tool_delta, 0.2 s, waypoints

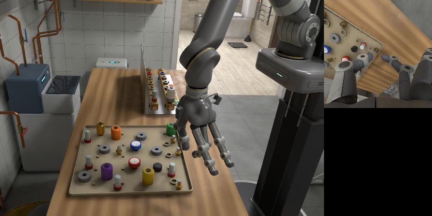R 119 525 735, 3 100 -2, 59 -3 -81, 22, tips 0 -26 175, 30 124 158, 0 19 176, -30 124 158. Base. Camera 677, 3 47 88, 100 -6 0

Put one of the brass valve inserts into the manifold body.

R493499512499499496511t500497502i500501499m500508502r500501499 B500500500
